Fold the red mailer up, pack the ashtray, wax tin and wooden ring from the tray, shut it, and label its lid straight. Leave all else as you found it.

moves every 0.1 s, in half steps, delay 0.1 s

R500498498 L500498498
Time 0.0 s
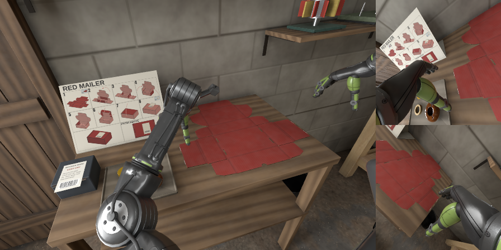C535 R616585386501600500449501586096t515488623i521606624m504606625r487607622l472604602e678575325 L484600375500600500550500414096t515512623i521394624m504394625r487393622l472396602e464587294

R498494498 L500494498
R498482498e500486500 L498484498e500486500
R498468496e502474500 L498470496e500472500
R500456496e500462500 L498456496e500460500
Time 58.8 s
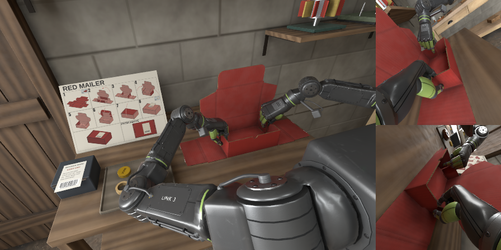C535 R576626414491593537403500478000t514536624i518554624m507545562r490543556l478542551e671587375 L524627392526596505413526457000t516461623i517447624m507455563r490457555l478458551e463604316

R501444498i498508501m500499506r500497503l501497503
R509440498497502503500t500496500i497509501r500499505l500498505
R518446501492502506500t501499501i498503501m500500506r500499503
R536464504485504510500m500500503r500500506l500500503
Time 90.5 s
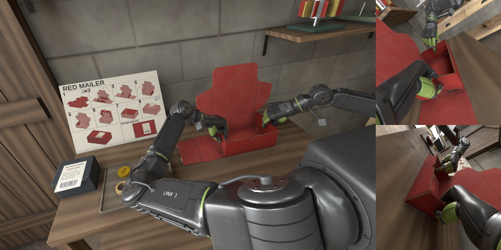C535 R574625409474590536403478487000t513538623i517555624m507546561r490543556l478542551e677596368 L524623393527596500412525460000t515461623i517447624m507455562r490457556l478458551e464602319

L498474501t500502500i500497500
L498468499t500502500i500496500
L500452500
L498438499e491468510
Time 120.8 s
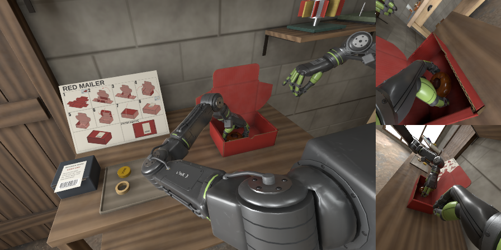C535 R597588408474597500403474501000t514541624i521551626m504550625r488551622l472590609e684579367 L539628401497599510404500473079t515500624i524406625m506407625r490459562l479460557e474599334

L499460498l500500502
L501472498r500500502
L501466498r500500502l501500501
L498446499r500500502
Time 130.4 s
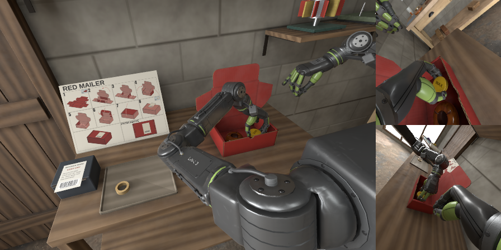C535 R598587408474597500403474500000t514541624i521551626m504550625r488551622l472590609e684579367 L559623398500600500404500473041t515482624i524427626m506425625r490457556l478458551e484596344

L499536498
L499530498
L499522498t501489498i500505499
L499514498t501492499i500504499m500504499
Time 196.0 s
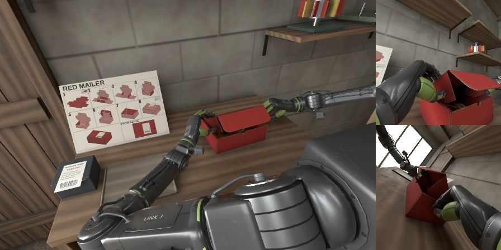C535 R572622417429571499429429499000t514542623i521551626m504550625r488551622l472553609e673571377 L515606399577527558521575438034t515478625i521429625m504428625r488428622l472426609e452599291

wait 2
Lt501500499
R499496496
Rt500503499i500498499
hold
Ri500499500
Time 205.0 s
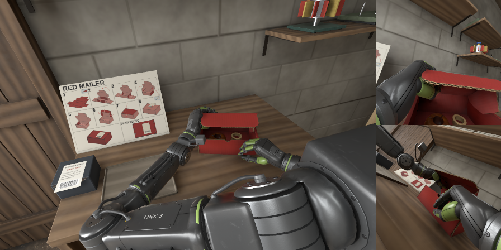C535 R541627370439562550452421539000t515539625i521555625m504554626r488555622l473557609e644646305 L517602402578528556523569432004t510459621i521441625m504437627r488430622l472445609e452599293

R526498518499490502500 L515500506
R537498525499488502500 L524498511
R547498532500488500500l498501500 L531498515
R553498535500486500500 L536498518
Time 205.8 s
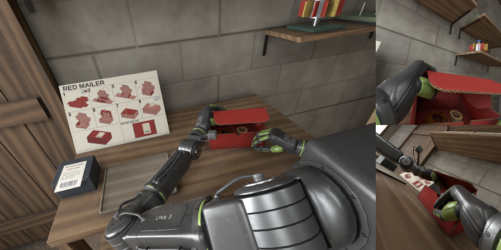C535 R558627382431562538446421530000t515539625i521555625m504554626r488555622l474556609e674631331 L528602408578528556524569432005t510458621i521441625m504436627r488430622l472447609e461613300

R529498529500486500500 L519496505
R519498522500486500500l496501501
R514498518500488500500 L505496497
R510498515500490500500
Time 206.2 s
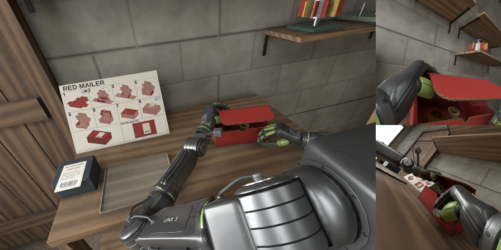C535 R563627387428562532443421524000t515539625i521555625m504554626r488555622l473557609e682619341 L531602410578528556524569432005t510458621i521441625m504435627r488429622l472448609e464616301

R509498513500492500500 Lm500512496l501495501
hold
hold
Rl497501500 L505494497
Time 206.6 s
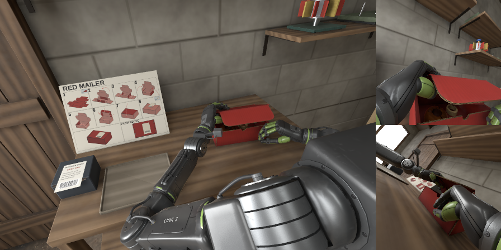C535 R565627389427562529442421522000t515539625i521555625m504554626r488555622l473557610e684615344 L531602410578528556525569432005t510458621i521441625m504435628r488429622l472448609e465616301

L506494502499510502500
L501496504499516502500
Rl497502500 L494498507498518501500
L491500510497520503500
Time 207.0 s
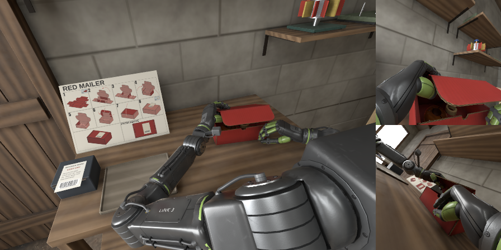C535 R565627389427562529442421522000t515539625i521555625m504554626r488555622l472556609e684615344 L531602411581528551520569430005t510458621i521441625m504434628r488428622l472448609e458602307

L491498510497522503500t503491497i499508497m500510496r500503500l501496501
Rl497501500 L493498504499516504500t501497499i500503499m500504499r500501500l500498500
Lt500501500i500499500m500499500r500499500l500498500
Lt500503500i500497500m500497500r500497500l500497500
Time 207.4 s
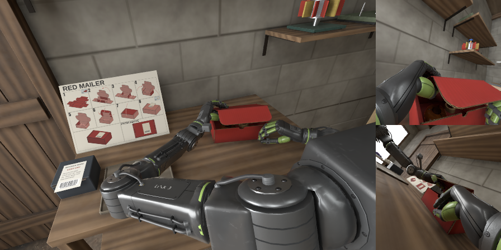C535 R565627389427562529442421522000t515539625i521555625m504554626r488555622l472557609e684615345 L530602413586529542512568428006t509458621i521440625m504433628r488428622l473450608e456592313

Rl498500500 L499496496499504502500l500496501
L501496496l500496501
Rl500499500 Lt501503500i500500499m500499499r500497500l499495501
L499498498l499495501
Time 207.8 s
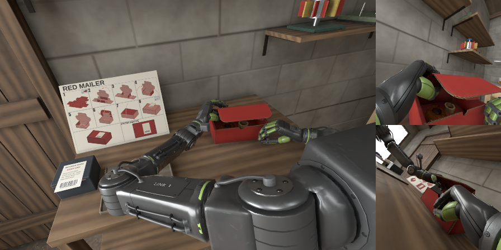C535 R565627389427562528442421522000t515539625i521555625m504554626r488555622l470557609e684615345 L529602413586530541511568427015t509461621i522434626m504428629r488424622l472447608e455591313

Rl500499500 L495498496t501503500m501500498r500498499l499494501
Rl502500500 L488498497l499495501
L487496496t507505503i499504499m500508497r500507499l501490501
L488496497t507496500i499507498m500510497r500517500l501493500
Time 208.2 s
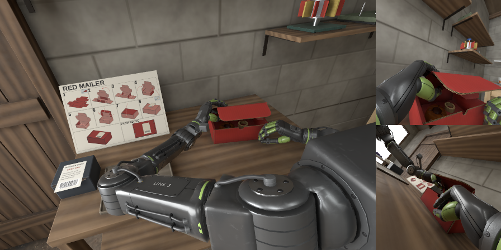C535 R565627389427562528442421522000t515539625i521555625m504554626r488555622l471557609e684615345 L528602413586530541511568427021t509465621i522431626m504426627r488422621l471443609e455590312

Rl501500500 L493498496t506488497i499511497m500511497r500503500
L497500497t502483494l503494501
Lt499487495r500506498l503494501
Lt498495498i499508498m500510497r500505499l504496501
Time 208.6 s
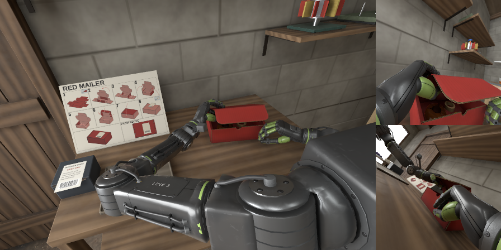C535 R565627389427562528442421522000t515539625i521555625m504554626r488555622l474557609e684615345 L526602413586530541511568427009t515457620i521436625m504429627r488423622l470442608e454590312

Rl499500501 Lt498498499r500505499l505498500
Lt498498500r500505499
Rl498500500 Lt498496499i500507498
Ll506497500
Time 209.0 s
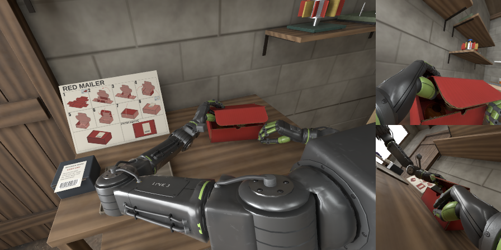C535 R565627389427562528442421522000t515539625i521555625m504554626r488555622l473557610e684615345 L526602413586530541511568427008t512457620i521438624m504431626r488425622l470444608e454590312

Lt499495498
Rl499501500 Lm500509497
hold
Lr500504499
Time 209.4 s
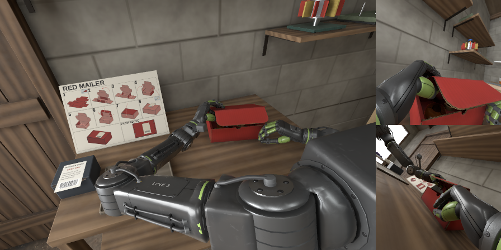C535 R565627389427562529442421522000t515539625i521555625m504554626r488555622l473557609e684615344 L526602413586530541511568427006t510457620i521439624m505432626r489425622l471445608e454590312

Ll506496501
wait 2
Ll507496500
Rl499501501 Lt500495499m499508498r499504499
L501496496
hold
Rl500499499 L501498496t500494497i500507498m500509497l507496501
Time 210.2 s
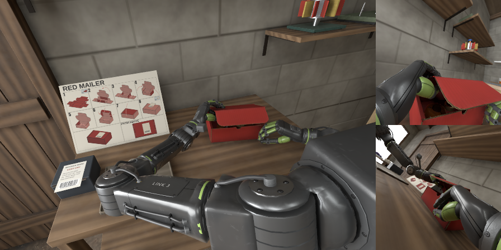C535 R565627389427562528442421522000t515539625i521555625m504554626r488555622l472558610e684615345 L526602412586530541511568427006t510456621i521439624m504432627r488425621l472446607e454589312

Rl501499499 Lm500510497
hold
R503496497500498500500t500504500i500496500m500496500r500496500l500496500 Lt500494498i499506499
R514488485500484500500t501506498i500497499m500498499 Lm500509497
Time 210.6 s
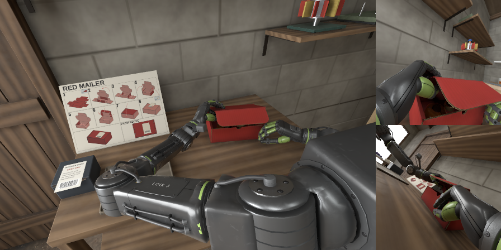C535 R565627389427562528442421522000t515539625i521555626m504554626r488555622l473557609e685614345 L526602412586530541511568427005t509457620i522440624m504432627r488426621l472446608e454590312

R531480479501470502500t501509497i500496498m500497498
R546478498501466502500t501505498i500499499m500500499r499500500l500501500e534386551 L502498501498500501500
R553478519499466502500t500499500i500501500m500503500r500503500l500504500e520402541 L501498502493500502500
R553476533499464504500t500492501i500505500m500507501r500508500l500506500 L501498504491500502500t501493497i500507498l506497500
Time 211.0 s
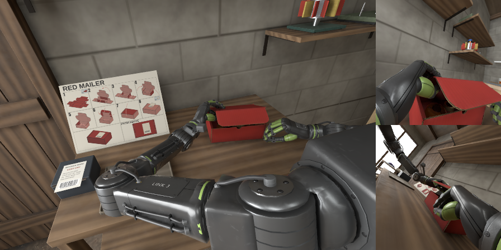C535 R572623388421560514440420509000t515543624i521554625m504552625r487552622l472554609e691593354 L526602413586530541512567426005t509457621i521440625m504433627r488426621l472446608e454589312

R554474544499464504500t500494501i500503500m500504501r500505500 L499498504491500502500
R544470558499468502500t500490500i500507500m500507500r500508500l500507500 L499500504489500501500
R526466571499476504500t500496500i500503500m500503500r500503500l500504500 L499498504489502501500t501492497i499506498
R505468572499488504500t500493500i500506500m500506500r500506500l500507500 L499498502491502502500
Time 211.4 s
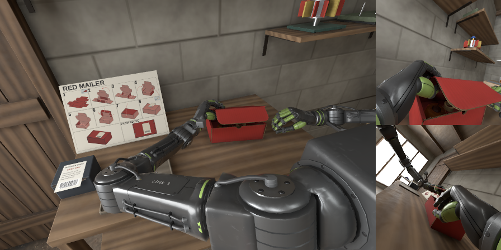C535 R582617398419558494442419496009t515535624i521559625m504559625r487560621l472561609e688586362 L526603414586533538512560421005t509457621i522440625m504433627r488426621l472447608e454586313

R491474564499498504500t500497500i500503500m500503500r500503500l500503500 L499500502493500502500
R475488547501504502500t500496500i500504500m500504500r500504500l500504500
R463504529501506502500 Ll505496501
R471506515i500501500
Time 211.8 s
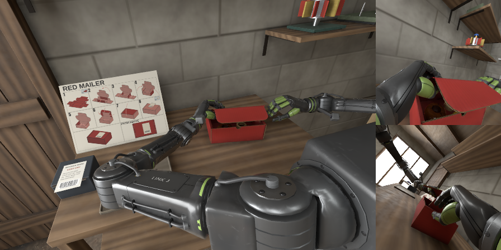C535 R579614411418556492444417495018t515530624i521564625m504563625r487564622l472566609e680588368 L526603415587534537512557419005t508457621i521440625m504433627r488426621l472447608e454585313

R488502505500504500500
hold
Lt502492497
hold
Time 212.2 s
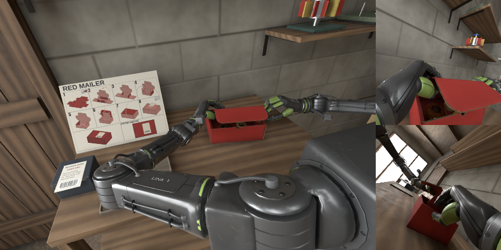C535 R576615412417556494444417496020t515530624i521564625m504564625r487565622l472567609e679589369 L526603414587534537512557419005t508457621i521440625m504433627r488426621l472447608e454585313

hold
R492502490 Lm499509498
R488506484500502500500
R489508487 Ll504497500
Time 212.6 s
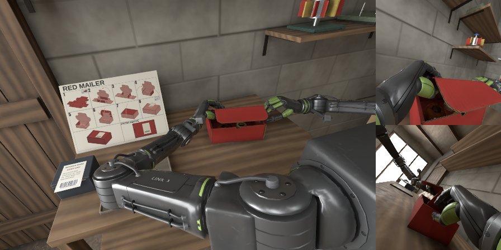C535 R575616411417556494444417497020t515529624i521564625m504564625r487565622l472567609e679589369 L526603414587534537512557419005t508457621i521440625m504433627r488426621l472447608e454585313

R493512494500502500500
R495512496 Lt503492497
R499510498 Ll504496501
R501508498
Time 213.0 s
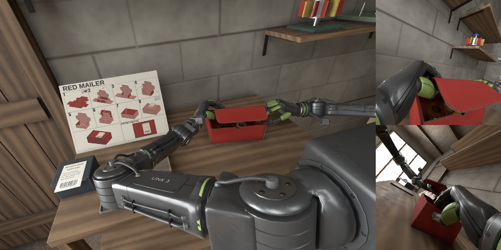C535 R573619410417556495444417497020t515529624i521564625m504564625r487565622l472567609e679591368 L526603414587534537512557419005t508457621i521440625m504433627r488426621l473448607e454585313

R501506498 Ll503496501
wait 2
Rm500499500
hold
Ri500499500 Ll502496501
hold
R501502498m500498499
R501506498i500498500 Lt504491497
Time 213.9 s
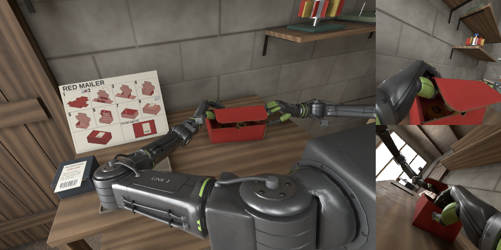C535 R574619410417556495444417497021t515529624i521565625m504565626r487565622l472567609e679591368 L526603414586534537512557419005t508457621i521440625m503433627r487426621l473447608e454585313

R501512498 Lt503494498i500504499m500507498l501497501
Lt501498499i500501499m500502499r500501500l500499500
Rm500496499 L501498498t500501500i500499500m500499500r500499500
Ri500496499 L494498498t500503500i500497500m500497500r500497500l500497500
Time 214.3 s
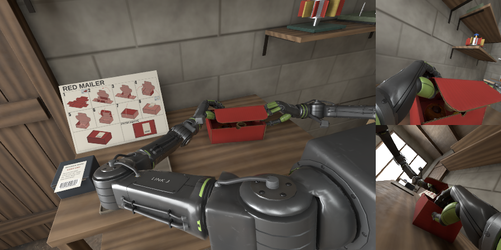C535 R574620410417555495445416497022t515529624i521567626m504567625r487565622l472567609e678592368 L526603414586534537512557419006t508457621i521440625m503432628r487426621l473448608e454585313

Ri499495499m500495499 L490498497r500497500
L484498498500502500500
Ri499494498m500494499 L482498499502502501500t501500500l500499500
L482498499504504501500m500501499
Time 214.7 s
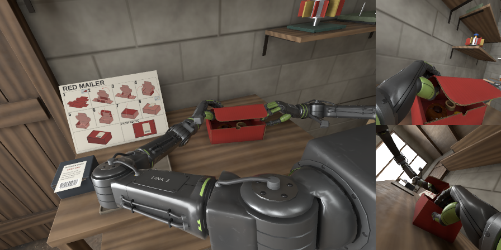C535 R574620410417555495445416497022t515529624i521567626m504567626r487565622l472567609e678592368 L524603414587535536511558419014t507461621i521435625m503428628r487423621l473445608e453583313

Ri500493498m501493498 L484498500506506500500t508504503m501507497r500506500l500494501
R500510500 L492498500506506500500t508497500i499506498m501509496r500517500
L499500498504506501500t507488497i499509498m501510497r500517500
Rm500493498 Lt503482493m500506498r500501500
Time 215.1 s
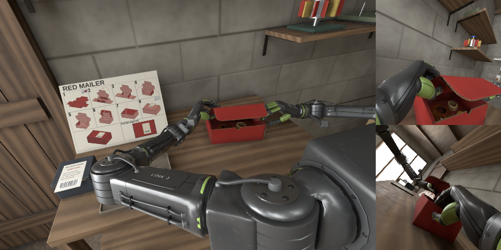C535 R573620410416555495445416497021t515529624i521566625m504566626r487565622l472567609e678592369 L521603414588533534507561421013t513464623i521438624m504433625r487430622l473440609e453582314

Ri500493498 Lt501484494i500506498m500502500r501504499
Lt499489496i500506498m500503500r501505498l501500500
Ri500493499m500493498 Lt499491497r501505499l502501500
Ri500493499m500493498 Lt499491496l502502500
Lt499490496i500507498m500504499
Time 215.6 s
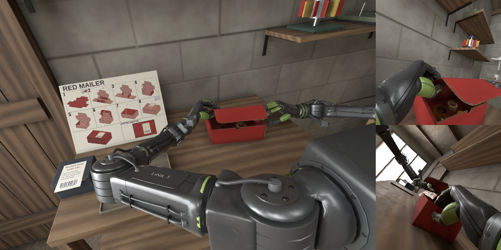C535 R573620410416555495445416497021t515529624i521565625m504565625r487565622l472567609e678592369 L521603414588533533506562421004t513457621i521441624m504435626r488430622l472440609e453582314

Ri500492498m500493498 Lt499490496
Lt499490496r500504498l499499501
Rm501492498 Lm500504499
Lt499489495l499500500
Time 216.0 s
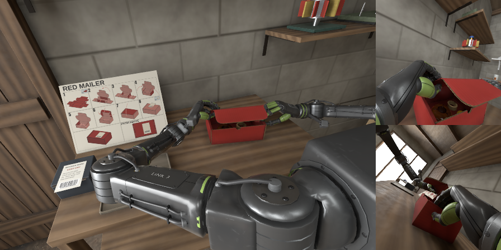C535 R573619410416555495445416497020t515529624i522565626m504565626r487565622l472567609e678592369 L521603414588533533506561421003t510457621i521442624m504436626r488431621l472442609e453582314

Lr500503499l501500500
hold
Ri499492498 Lt500490496l500499500
Lt500490496
R502504499m500493498
R507490498 Lt500490496m500503500
R509484498501498498500 Ll501500500
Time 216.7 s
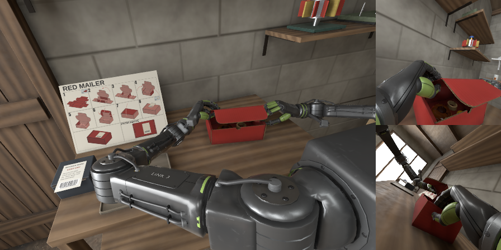C535 R574619410417555495445417497017t515529624i521561625m505562625r487565622l472567609e679591368 L521603414588533533506561421002t509457621i521442624m504436626r488431621l473441609e453582314

R507484498501498498500i500496499m499496498 L502498499t500490496i499507498l500500501
R509480496t500502500i500503501m499502501r500498500l500498500
R519470493501500496500i500505502m500504502
R528454489502500492500i500503501m500502501r500496500l500496500 Lt500489496l501500500
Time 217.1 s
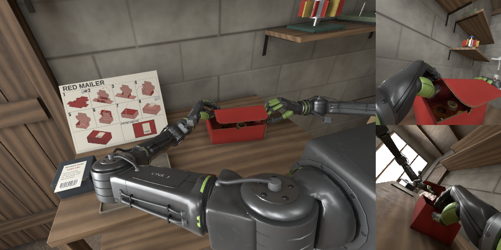C535 R576614410418557495443418496014t515530624i521560625m504560625r487564622l473566609e681588367 L521603414588533533506561421002t508457621i521443624m504436626r488431621l472442610e453582314

R533442484501502490500t501508498i500497499m500498500
R529430479499504489500t500501500i500499500m500499500r500495500l500496500 Lm500504499l501501499
R518424474501506490500t500506498i500497499m500499499r500497500l500497500 Li500508497
R500418469501510488500t499501501i500498501m500496500r500496500l500496500 Ll500501500
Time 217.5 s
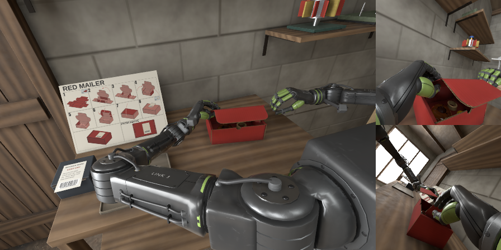C535 R582601406423563497437422498010t515534624i521559625m504559625r487559622l473561609e689578362 L521603414588533533506561421002t507456621i521443624m504436626r488431621l473443609e453582314

R483412464499514487500i500497501r500497500l500496500 Lt501489495
R459422460499518489500t500501501i500497501m500497501r500495500l500495500
R435442457500524492500t500504500i500495500m500496500r500495500l500495500
R414464458500528494500i500494499m500496500r500495500l500495500
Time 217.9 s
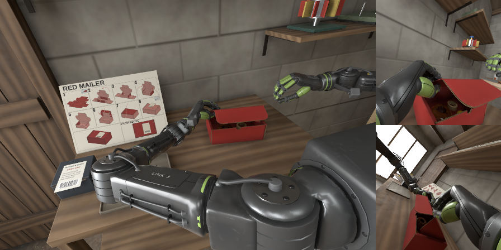C535 R574586399429570507431428507003t515537624i521555626m504555625r487554622l472556609e691568361 L521603414588533533506561421002t507456621i521443624m504436626r488431621l473443609e453582314

R405480459499530498500t500504500i500495500m500495500
R402494465498530499500t500504500e421394555
R402502471501530498500t500503500i500499500m501500500 Lm500503500
R401512481501532496500t501506498i500495498m500498499
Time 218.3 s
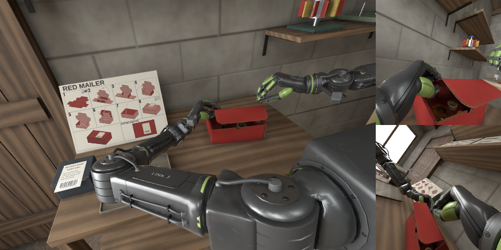C535 R553583392433571522433430523000t515540625i521552626m504551625r487551622l473553609e675547372 L521603414588533533506561421002t507456621i521443624m504436627r488431621l473443609e453582314

R401516489501532498500t501512496i500493497m500497499
R412522495500526500500t501506498i500498499m500498500e365470546
R434524498500520500500t501504499e394488531
R461530500500512500500t501503499i500501500
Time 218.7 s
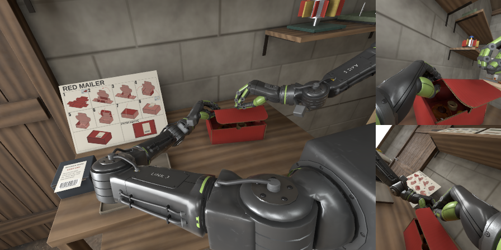C535 R535588391439572534437430535000t514540624i521549625m504550625r487551622l473553609e648539382 L521603414588533533506561421002t507456621i521443624m504436627r488431621l473443609e453582314

R484540498500506500500
R497536497 L502498499500500500500t502488495
R501518498
hold
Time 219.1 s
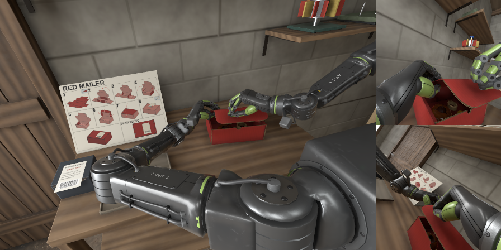C535 R532595391440572536438430537000t514539625i521549625m504549625r487551622l473553609e643545385 L521603414588533533507561421002t507456621i521443624m504436627r488431621l473443609e453582314

hold
R502498499
hold
R504498499
hold
R504500499i500502500
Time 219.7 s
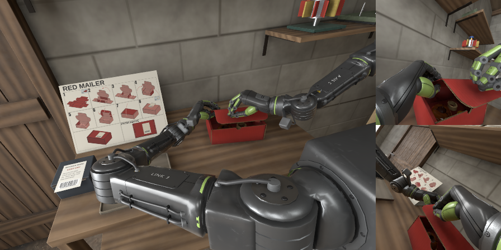C535 R533595391440572536438430537000t514539625i521549625m504549625r487551622l473553609e643545385 L521603414588533533507561421002t507456621i521443624m504436627r488431621l473443609e453582314

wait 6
Ri501501500
hold
Rt500503499i501502500
R502500501i500502500
R502512501500502500500
R502524501e492520508
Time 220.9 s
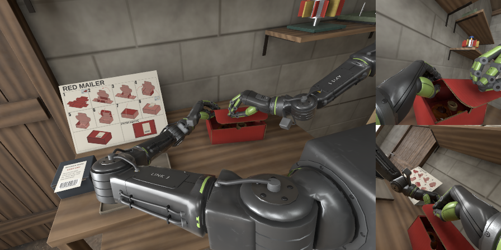C535 R533595392440572536438430537000t514539624i522549625m504549625r487551622l473553609e643546385 L521603414588533533507561421002t507456621i521443624m504436627r488431621l473443609e453582314

R496530491501500502500e485526510
R492532483503500505500e478536513
R491534481504500507500e478548513
R489532487506500510500e480552511 Lt503487495
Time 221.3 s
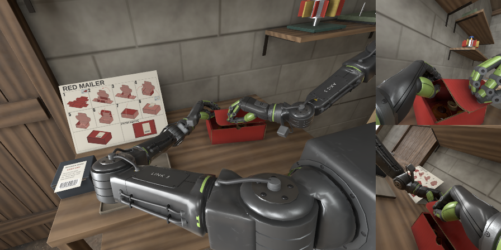C535 R531602390439570537440429536000t514539624i521549625m504549625r487551622l473553609e639553388 L521603414588533533507561421001t507457621i521443624m504436627r488431621l473443609e453582314

R491532495507500512500e483552510
R491530502507500512500
R494526507507500512500
R495524511506500510500 Lr501503499
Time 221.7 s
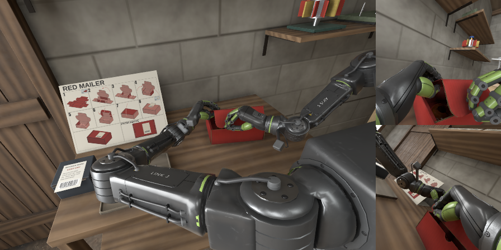C535 R529609389434563540446422533000t514539624i521549625m504549625r487551622l473553609e636564389 L521603414588533533507561421001t507457621i521444624m504436627r488431621l473443609e454581314

R496516515505500512500t501504499
R497514520507500512500
R498512522506500510500 Lr500503499
R499508520504500507500
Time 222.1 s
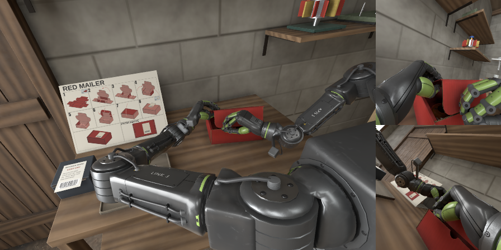C535 R527612393429555544453417529000t514540624i521549625m504549625r487551622l474552609e637571389 L521603414588533533507561421001t507457621i521444624m504436627r489431621l473443609e454581314

R500502515
hold
Lt505486495m500504499
hold
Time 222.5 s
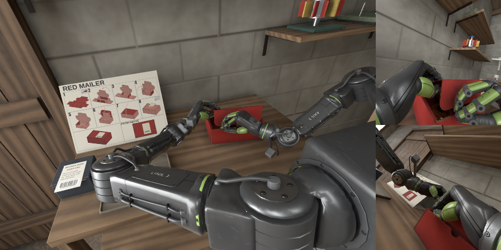C535 R527613395428553545455415527000t514540624i521549625m504549625r487551622l475552609e637573389 L521603414588533533507561421001t507456621i521444624m504436627r488432621l473443609e454581314

hold
hold
hold
hold
hold
Rt500503499
hold
hold
hold
hold
Lt506485494i499508498r500502499l500501500
hold
hold
hold
Rt501504499 Li500509497m500505499r500502500
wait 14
R502504499500498500500 L505502495504500501500
R503510497500496500500 L506506493508500500500t507484493i499509496
R503510497e496500501 L504508493510500501500
